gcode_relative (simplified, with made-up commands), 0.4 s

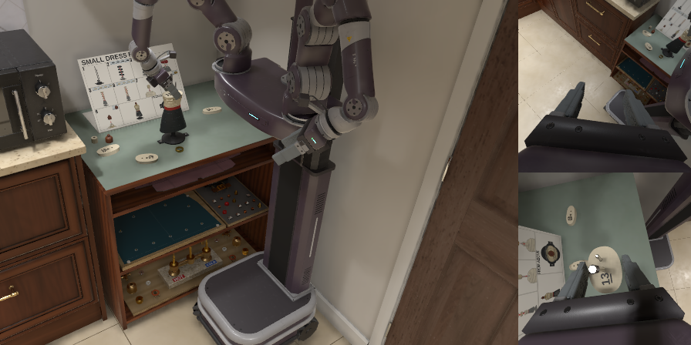R 138 -468 1014, -55 3 -84, 0 100 3, 62. L 252 330 1234, 42 -58 -70, -82 -58 -1, 69. Base. Camera 941 1085 1884, -52 -63 -58, -80 59 7

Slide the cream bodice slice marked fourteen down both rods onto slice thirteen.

T1 G91 G1 X-0.9 Y0.0 Z-1.3 A0.1 B-0.1 C0.0 S73.3
T2 G91 G1 X-0.1 Y0.3 Z-0.1
